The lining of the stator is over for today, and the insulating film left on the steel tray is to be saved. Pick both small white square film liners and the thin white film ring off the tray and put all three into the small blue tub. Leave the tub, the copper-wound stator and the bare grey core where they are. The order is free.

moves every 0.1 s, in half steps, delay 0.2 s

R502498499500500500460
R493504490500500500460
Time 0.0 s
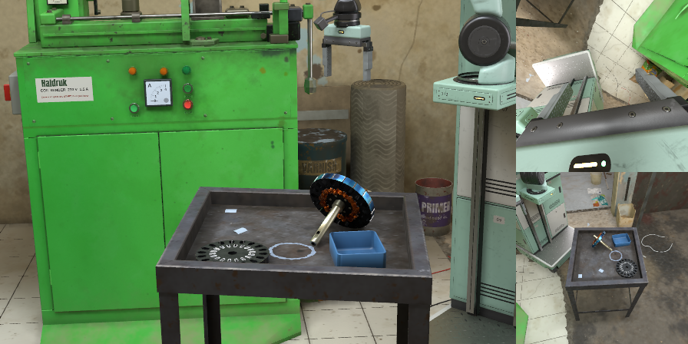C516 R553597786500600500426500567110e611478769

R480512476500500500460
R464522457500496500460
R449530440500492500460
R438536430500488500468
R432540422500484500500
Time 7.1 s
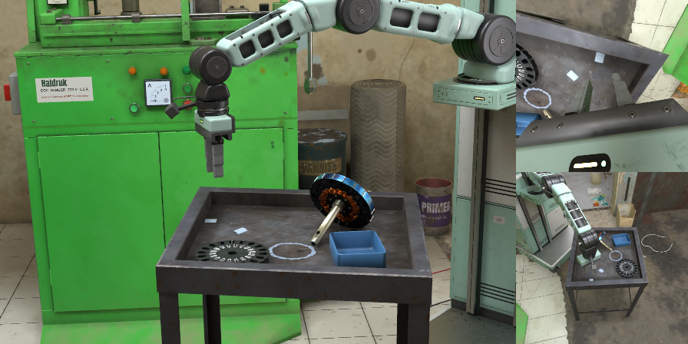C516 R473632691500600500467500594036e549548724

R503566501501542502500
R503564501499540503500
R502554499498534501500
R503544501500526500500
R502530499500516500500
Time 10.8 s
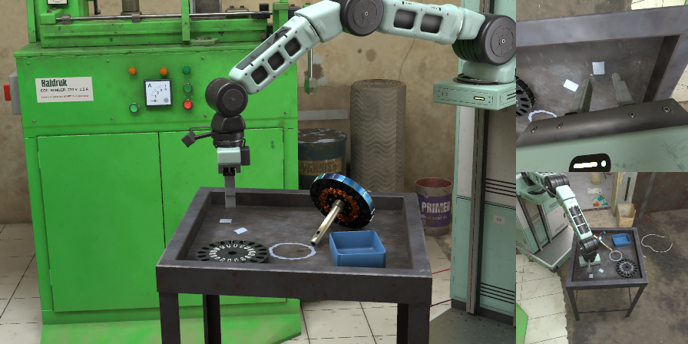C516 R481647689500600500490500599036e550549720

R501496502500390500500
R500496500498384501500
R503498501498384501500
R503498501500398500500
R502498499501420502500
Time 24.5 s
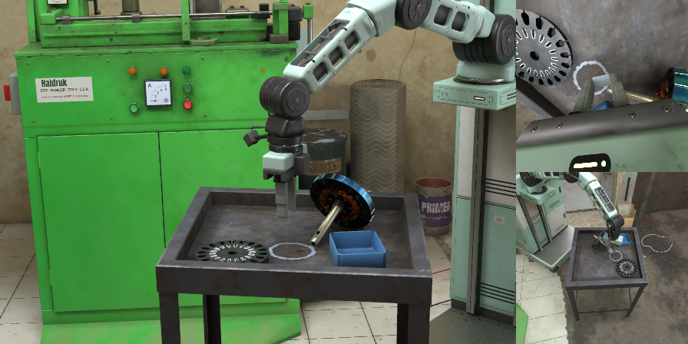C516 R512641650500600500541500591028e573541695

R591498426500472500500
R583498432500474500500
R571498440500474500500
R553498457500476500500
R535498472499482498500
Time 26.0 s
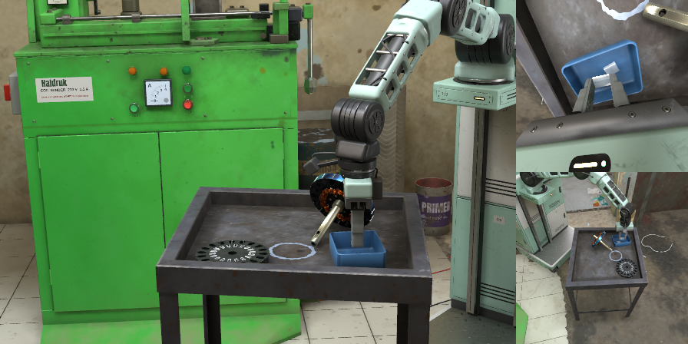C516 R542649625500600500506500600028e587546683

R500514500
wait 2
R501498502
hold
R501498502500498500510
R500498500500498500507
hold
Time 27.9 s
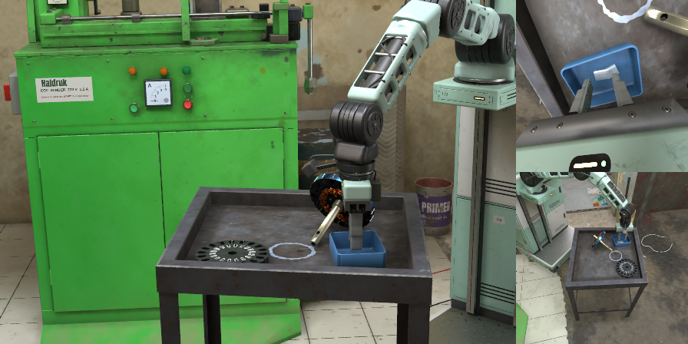C516 R540644625499600500502500600035e587543684

R402496531502478499500
R405502528500476500500
R421524524500476500500
R442548519500478500500
R471562509500482500500
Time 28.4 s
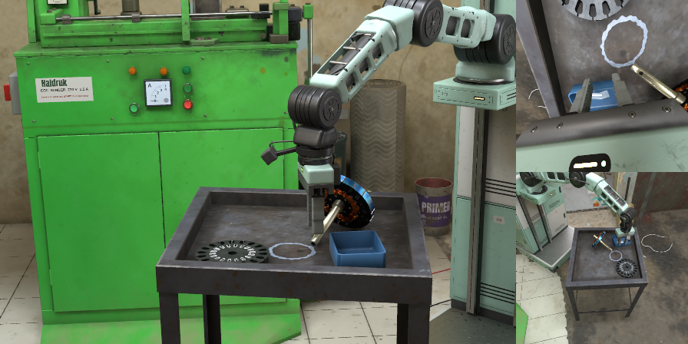C516 R521641630500600500485500599035e576550689

R490558502498484501500
R500544500
R501532502
R502520499500500500500
R502510499
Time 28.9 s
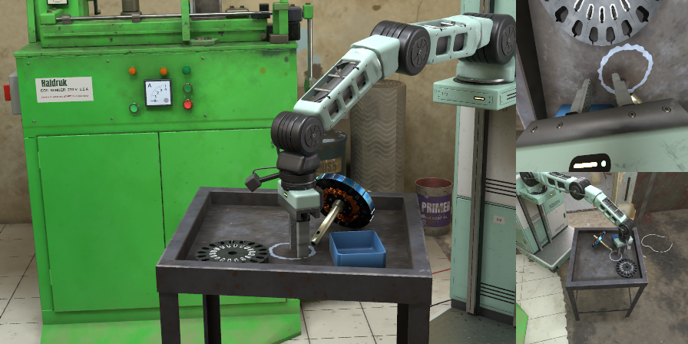C516 R516655632500600500472500596035e571566691

hold
hold
R501502502500500500465
hold
hold
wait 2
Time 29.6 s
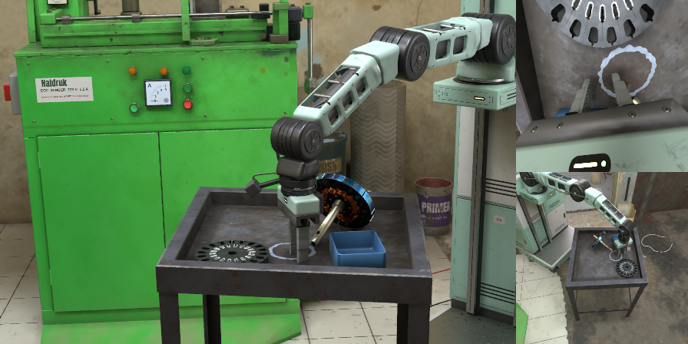C516 R515656632500600500472500596011e570568691

R503502501
hold
hold
R503480501
R503456501
R502420499500504500500
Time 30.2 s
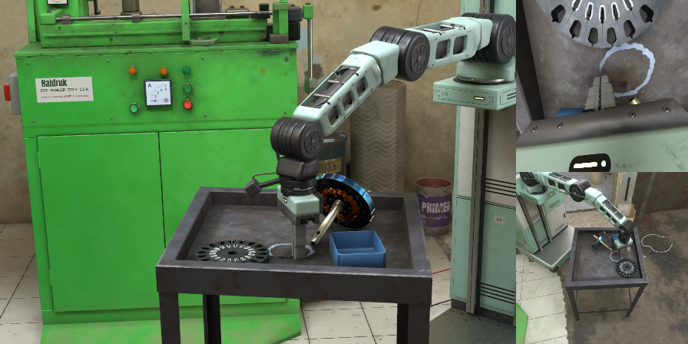C516 R515656632500600500472500596001e570568691

R503400501500508500500
R503386501500512500500
R506384499500512500500
R525394488500512500500
R550412474500514500500
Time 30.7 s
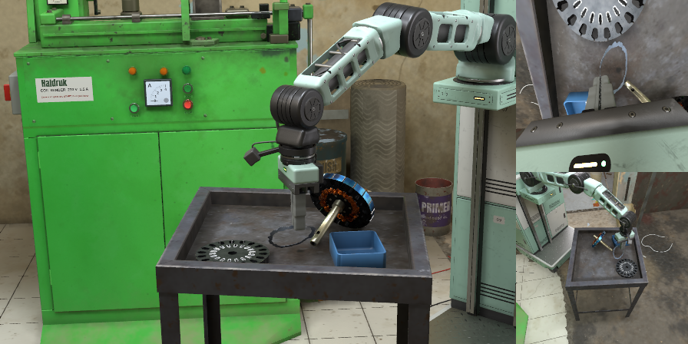C516 R516636632500600500478500597001e572551692

R578446459500514500500
R595476453500514500500
R597496452502512499500
R584498458502512499500
R562498468500512500500
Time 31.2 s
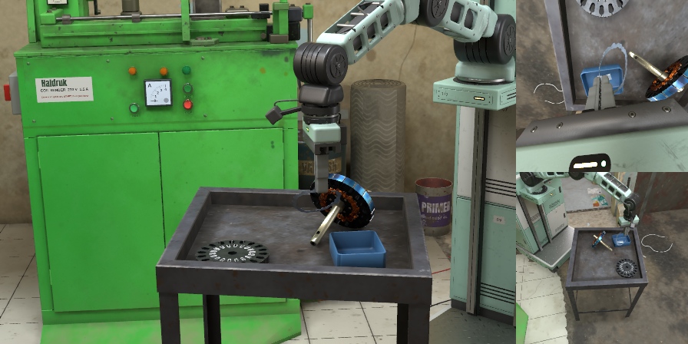C516 R531621624500600500489500599001e584539688

R543498479498510501500
R522498490
R509498496500502500500
hold
hold
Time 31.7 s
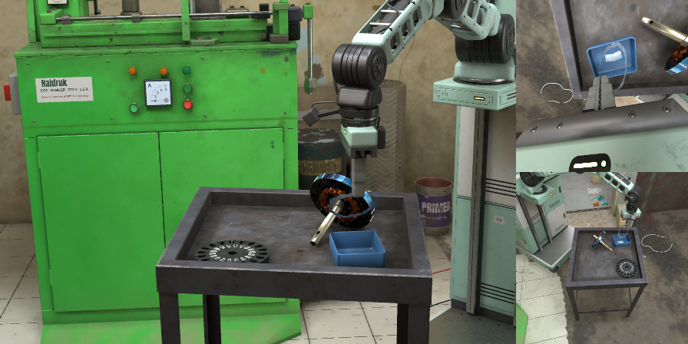C516 R542621618500600500496500600001e589537685

hold
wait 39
R503518507
R505540515
R508566521
R507582519
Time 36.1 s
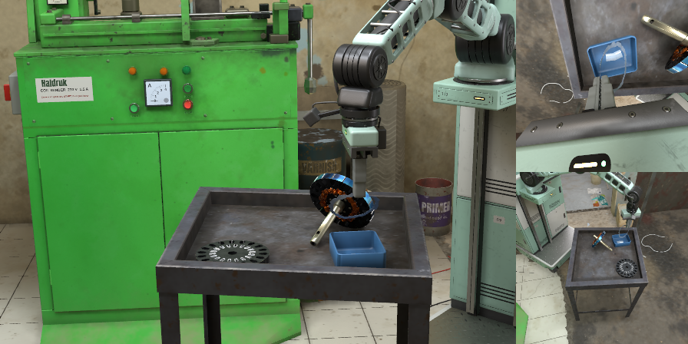C516 R542622618500600500496500600001e589537685

R506590504
R505588487
R504578480
R502566486
R500548496
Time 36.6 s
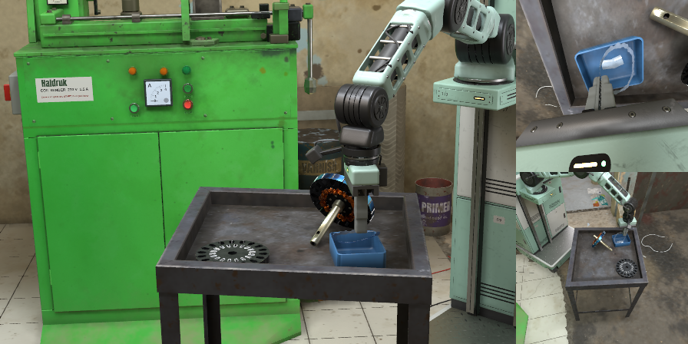C516 R544641620500600500496500600001e588545683

R500534500
R500520500
R502510499
hold
R501500502
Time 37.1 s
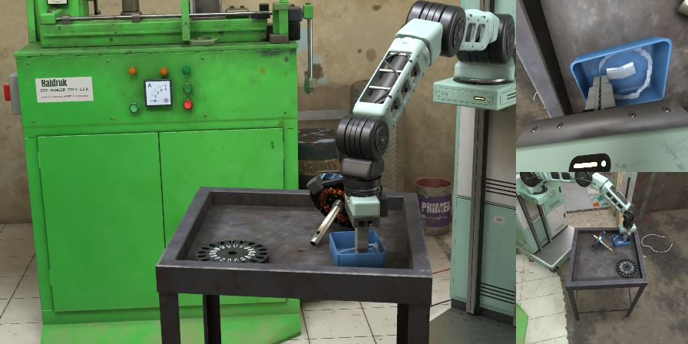C516 R544654618500600500496500600001e587556681

hold
hold
R500498500500500500513
hold
hold
hold
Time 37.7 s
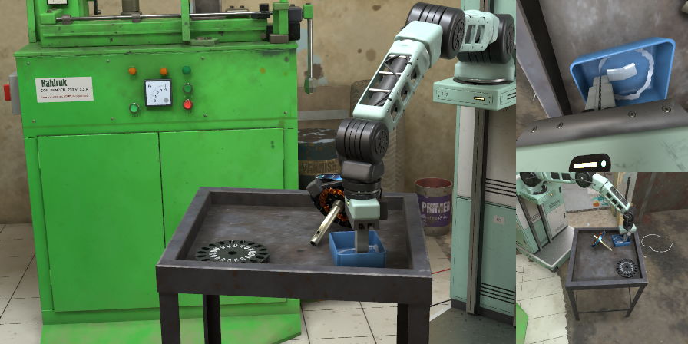C516 R544654618500600500496500600001e587556681

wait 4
R503480505
R502462510
R501438517
R500428522
R499422521
